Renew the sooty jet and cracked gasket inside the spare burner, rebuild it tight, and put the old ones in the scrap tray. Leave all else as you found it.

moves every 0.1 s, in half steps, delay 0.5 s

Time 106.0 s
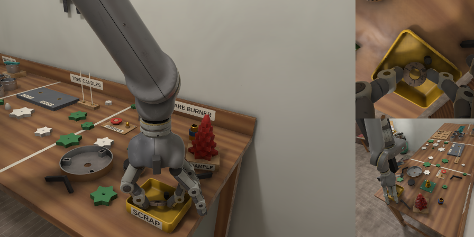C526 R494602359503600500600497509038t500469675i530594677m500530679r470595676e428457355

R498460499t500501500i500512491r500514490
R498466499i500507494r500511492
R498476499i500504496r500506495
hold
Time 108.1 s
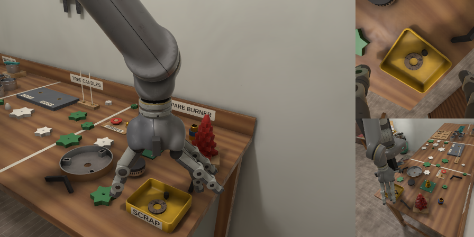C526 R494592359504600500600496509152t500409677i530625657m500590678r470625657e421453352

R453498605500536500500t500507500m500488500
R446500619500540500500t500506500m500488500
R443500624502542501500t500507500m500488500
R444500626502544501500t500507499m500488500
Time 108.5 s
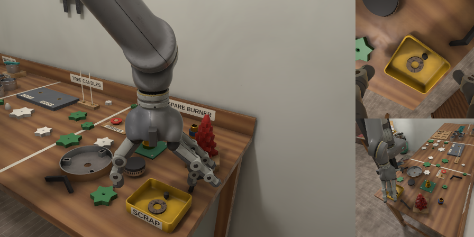C526 R492589364504600500600496503135t500419676i530625657m500577678r470625657e418452353

R444502626502544501500t500508499m500488500
R443500628502544501500t500509500m500488499
R442500626502544501500t500509500m500488493
R442500626502544501500t500510500m500488488
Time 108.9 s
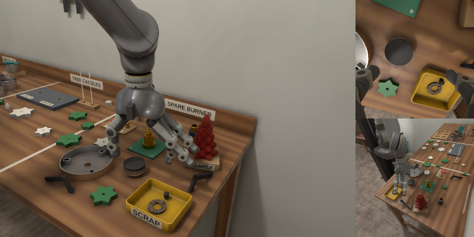C526 R481588388504600499597496475112t500427676i530625657m500563678r470625657e412451359

R445502625502544501500t500510500m500489484
R445500625501544498500t500510500m500496493
R448500615501540498500t500509498m500497494
R453500602502534501500t500511491m500499497
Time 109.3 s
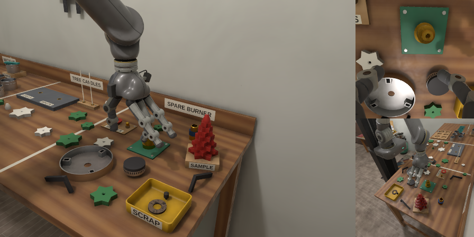C526 R468588416502600498583497444089t500436676i530625657m500548677r470625657e407453371

R464504576503528502500t500512487
R477508549503518499500t500511485m500501500
R489524524503508499500t500509496i500498502m500495498r500498502
R496542507t500498502i500500501m500501500r500500499
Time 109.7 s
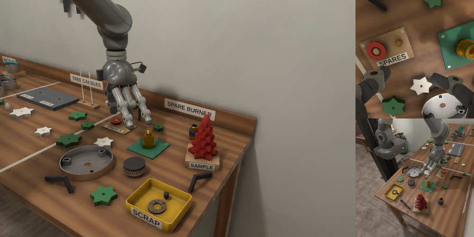C526 R456588444502600497559496419065t500447676i530625657m500536663r470625657e401459385

R500546500t500499498m500501500r500500499
R499536497t500502498m500498500r500500499
R499518497t500506499i500496503m500489497r500497503
Rt500500498i500501499m500501500r500501500
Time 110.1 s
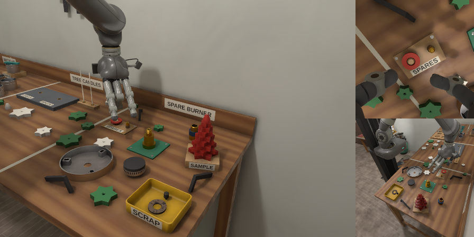C526 R449589460502600497543497410049t500462662i530625657m500534660r470625657e397465395

R497500496500502500500i500504497
Ri500505496
R498500499t500499498i500503497m500503501
R500498500500502500500
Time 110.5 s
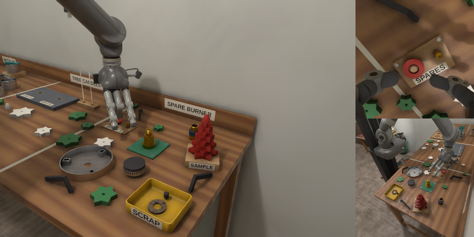C526 R449598460501600498543497410045t500464661i530623658m500532660r470624657e398469399

R498484499500512500500
R498466499500528500500
R498456499500552500500
R499462502500570500500
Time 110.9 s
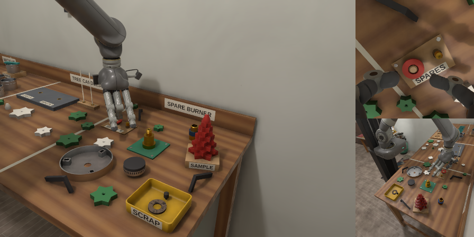C526 R449598460501600498542497409047t500464659i530624658m500534660r470625657e398469400

R499496502500564500500
R500532500500546500500
R501544498500524500500
R499536497500508500500
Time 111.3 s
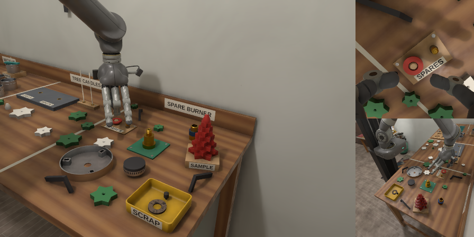C526 R449593460501600497527497404047t500464658i530625657m500534660r470625657e397468399

R497520498
hold
R498500499
hold
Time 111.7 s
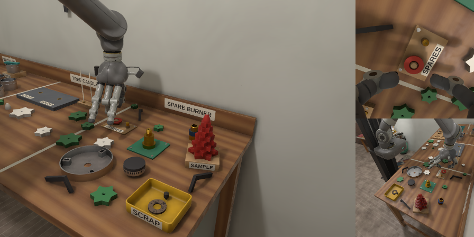C526 R449595460500600497484497401047t500464658i530625657m500534660r470625657e393469401

hold
R501510498
R501522498
R500526500
R498522499
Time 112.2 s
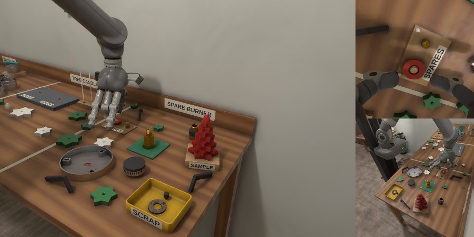C526 R449598460499600497483497402047t500464658i530625657m500534660r470625657e393472403

hold
R499502497
hold
R498500499
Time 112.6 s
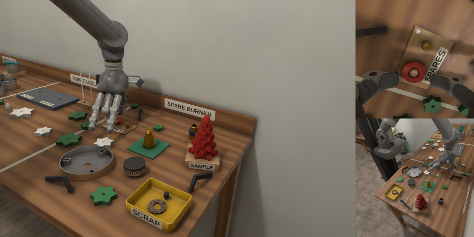C526 R449601460499600497483497402047t500464658i530625657m500534660r470625657e394473404

Rt500503500m500496500
Rt500504500m500495500
Rm500495500
Rt500506500m500495500
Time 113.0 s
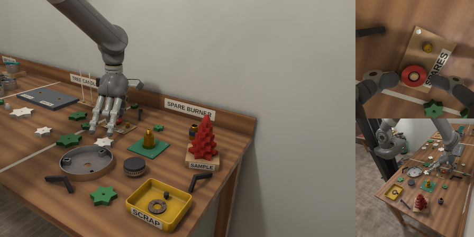C526 R449603460499600497483497402047t500464658i530625657m500534660r470625657e394474405

Rt500506500m500495500
Rm500495500
Rt500503500m500495500
Rt500499499i500499501m500498499r500499501
Rt500501498i500494505m500495497r500495504
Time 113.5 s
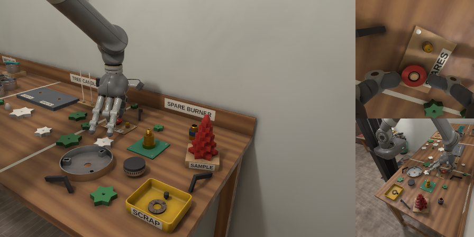C526 R449604460499600497483497402040t500466658i530625657m500530660r470625657e394474405

Ri500493506r500493506
R498498499t500504499i500492506m500495498r500493506
R498490499i500492506r500492506
R499478497i500492506r500492506
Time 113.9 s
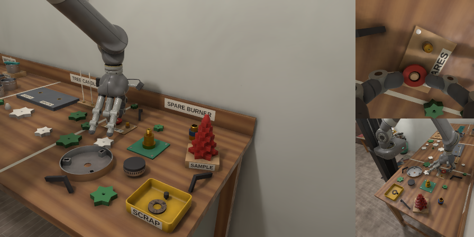C526 R449603460499600497483497402032t500471658i530625657m500526661r470625657e394474405

R503464495500494500500i500492505r500492506
R505452491500486500500i500492505r500492505
R512440486500472500500i500492505r500495503
R517436477500456500500i500492504
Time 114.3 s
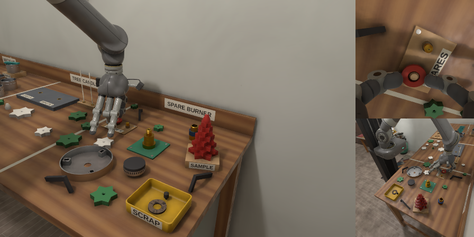C526 R449603460499600497483497402032t500470658i530618662m500525660r470619662e394474405

R526446469500440500500i500494503r500497502
R533462461498426499500
R535480458498414499500
R538494457500410500500
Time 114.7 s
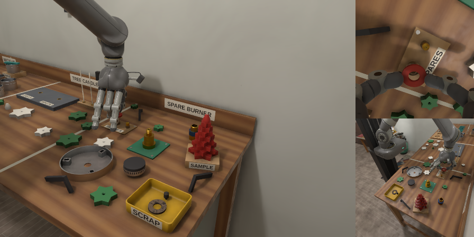C526 R450596460500600498488498401032t500470658i530608669m500526660r470609669e394470402

R540498453500408500500
R540500453499408502500
R539500455500408500500
R540502453500408500500
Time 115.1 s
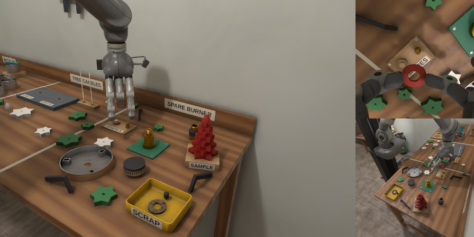C526 R456584453501600498533497406032t500470658i530600673m500526660r470605672e398463392

R539498455500410500500
R539498455498412499500
R536500456498414499500
R535500458500414500500
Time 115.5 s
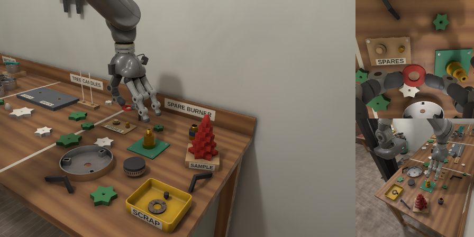C526 R465583444502600499587497450032t500470658i530600673m500526660r470604673e406460384

R532500463500426500500
R526500469500440500500
R517500477500456500500
R510502485500472500500
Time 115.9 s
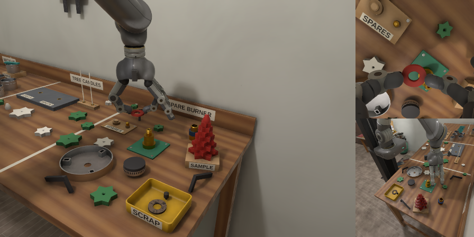C526 R474583434503600500598497518032t500470658i530600673m500526660r470604673e413458377

R504514493500486500500
R499526497
R498528499
R499522497500500500500
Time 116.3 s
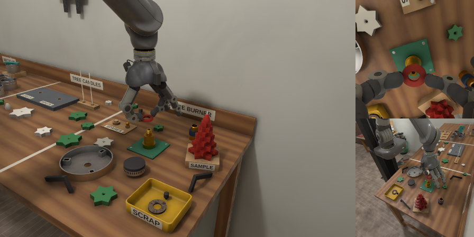C526 R481583426502600502573497569032t500470658i530600673m500526660r470604673e418457371

R499514497
hold
R498500499501500498500
hold
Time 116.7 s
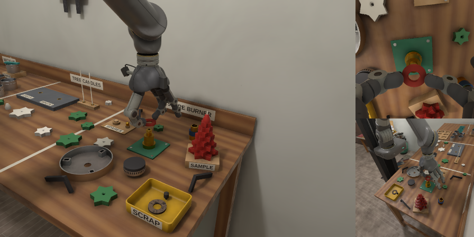C526 R483586424502600502562497578032t500470658i530600673m500526660r470604673e421458370

hold
R497504501499498502500
R497512501498498503500
R498518499
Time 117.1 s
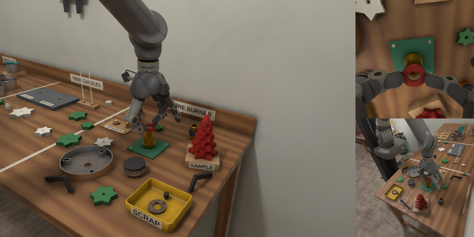C526 R483590424502600502562498578032t500470658i530600673m500526660r470604673e422459371

R498520499
R498520499
R498526499
R498528499
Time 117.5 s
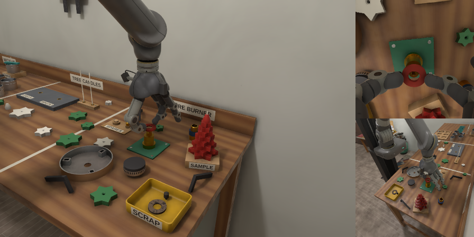C526 R483590424502600502562497579032t500470658i530600673m500526660r470604673e422459372

R498524499
R498516499
hold
R498512499
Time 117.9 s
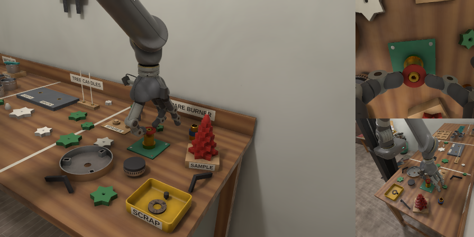C526 R483593424501600501562499579032t500470658i530600673m500526660r470604673e424461373

hold
Rt500503499m500496500
R498514499t500501500m500499500
Rt500499500m500501500
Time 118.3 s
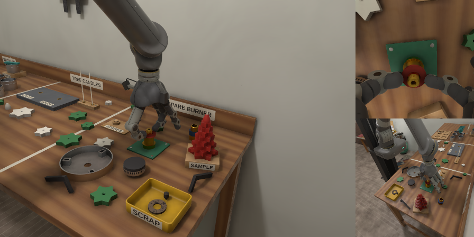C526 R483596424501600501562498579033t500470657i530600673m500526659r470604673e426462374

Rt500498500m500502500
R497510498t500496501m500504501
R497504498t500495501m500504501
R498496499t500491507i500512493m500514512r500510493
R498482499t500486516i500518489m500520520r500513491
R498470499t500475517i500519488m500525516r500514490
R498454499t500472511i500512491m500525507r500512491
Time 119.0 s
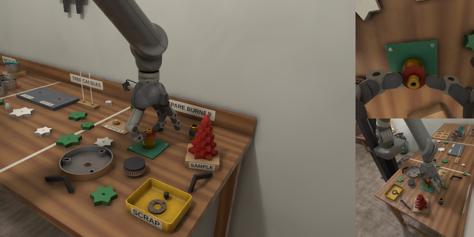C526 R483597424501600501562499579036t500468657i530600673m500528658r470604673e426462375

R495446497497496501500t500471504i500507494m500524501r500509493
R485460490497484501500t500472500i500504496m500526500
R473480483500468500500t500479500m500523500r500502498
R456492471500444500500i500502499
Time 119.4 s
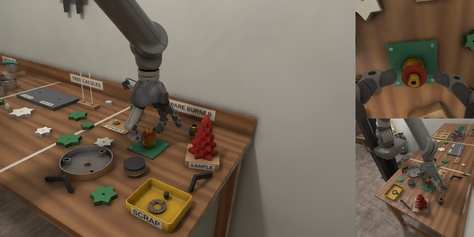C526 R483595424501600501562499579067t500456668i530614666m500546675r470613666e425462374

R440498460500424500500t500493500r500501499
R426500452500410500500t500495499r500503497
R421500449500400500500t500497499
R419500448500398500500r500503497
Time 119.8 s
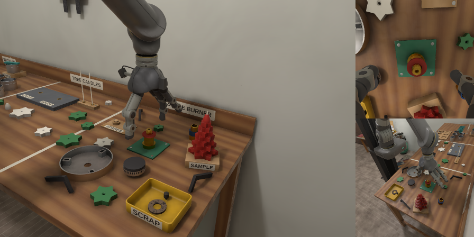C526 R481586423500600501554499584134t500420676i530623658m500578679r470624658e421458370

R421500449500400500500r500503497
R424500451499404502500
R428502453497410501500
R442502461499428502500
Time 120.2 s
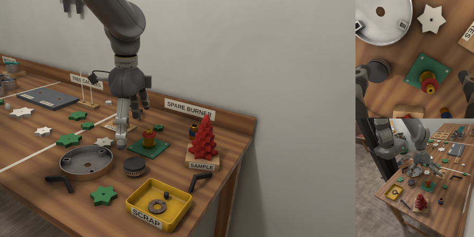C526 R467585414500600501495499600152t500410676i530625657m500588678r470623659e414452361

R458504472499450502500
R476518485499470502500
R490536494499488502500
R496542500
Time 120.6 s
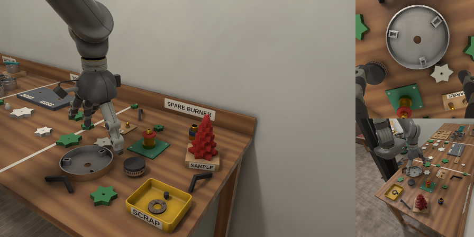C526 R450585403500600501427499568152t500409676i530625657m500588678r470622659e403447350

R498538499500500500500
R498526499
hold
hold
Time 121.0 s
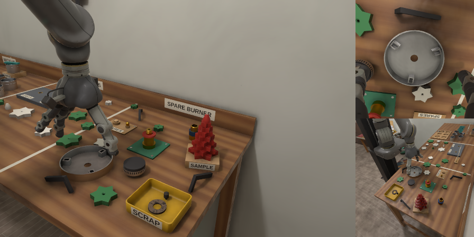C526 R442588397499600501408499539152t500409676i530625657m500588678r470622659e397445347

hold
hold
R499518497
R499532497
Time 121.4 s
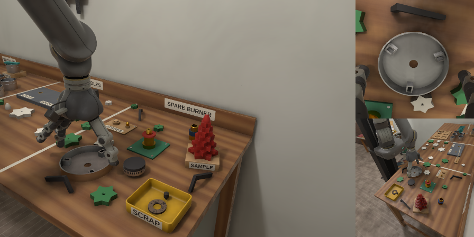C526 R442595397499600500408499539152t500409676i530625657m500588678r470622659e404447351

R498536499
R498530499
R498516499
hold
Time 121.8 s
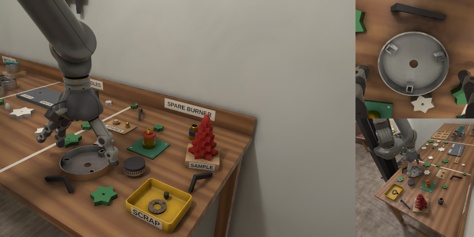C526 R442596397499600501408499539152t500409676i530625657m500588678r470622659e404447351

hold
Rt500505500m500496500r500502498
Rt500506500
Rt500505500m500496500
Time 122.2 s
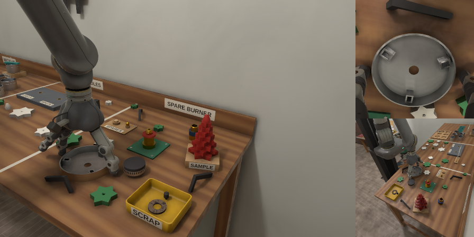C526 R442603397499600500408499539152t500409676i530625657m500588678r470622659e410449355

Rt500504500m500496500r500503497
Rt500504500m500496500
Rm500496500
Rt500503500m500496500
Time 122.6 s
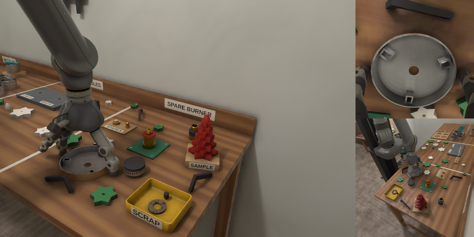C526 R442603397499600501408499539151t500412676i530625657m500586679r470622660e411450355

Rt500498500m500497499
Rm500497499
Rt500503501m500495501
Rt500514503i500496503m500482504r500501499
Rt500523504i500493506m500468503r500497503
Rt500524504i500493506m500464502r500493505
R498490499t500525503i500492506m500463501r500492506
R500476500i500492506r500492506
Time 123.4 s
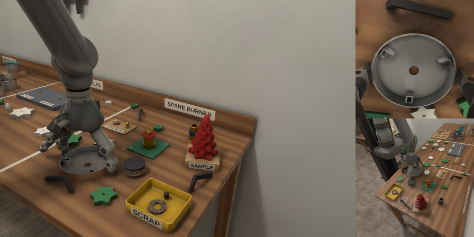C526 R442603397499600501408499539137t500416676i530625657m500577678r470621661e411450355

R507456504i500492506r500492505
R517440510i500492505r500494504
R538432523i500492505m500463501
R557432538i500493504r500496502
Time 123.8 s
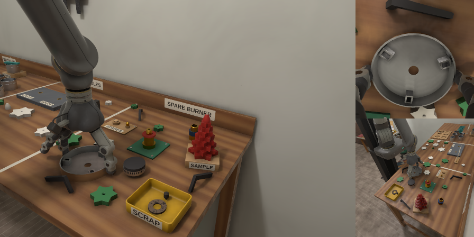C526 R442603397499600501408498539131t500419677i530619662m500574679r470617664e411450355

R580450554i500493504r500497502
R596472562
R601488565i500496502r500497501
R598496563i500497501r500499500
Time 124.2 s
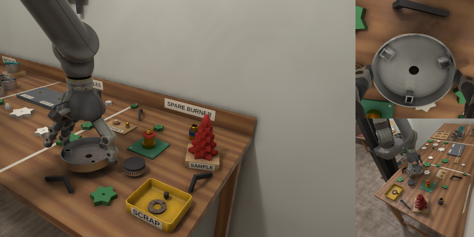C526 R444594399499600501408499539131t500420677i530609669m500575679r470607671e404447351

R580500554m500462501r500499500
R560502540i500497501r500496502
R537500525i500497501
R518498512
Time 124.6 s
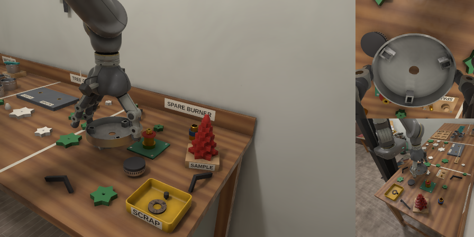C526 R461582410498600500408498539131t500421676i530601674m500575679r470604673e411449354

R506500506
R500504500
R498512499
R498518499
